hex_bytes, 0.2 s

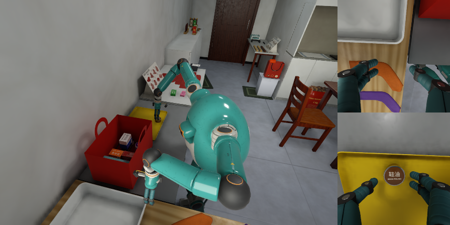R -70 924 1287, 0 100 0, -15 0 -99, 69, tips 0 -44 145, 12 43 147, -12 42 146. L -49 755 455, 0 100 0, 25 0 97, 68, tips 0 43 146, 12 -42 147, -12 -42 147. Base. Camera 986, 2 57 82, 100 -3 0

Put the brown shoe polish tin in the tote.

81D8039048127ED7E373380080080080080080080080080080080080080080080075C800800800800800800800800800800800800
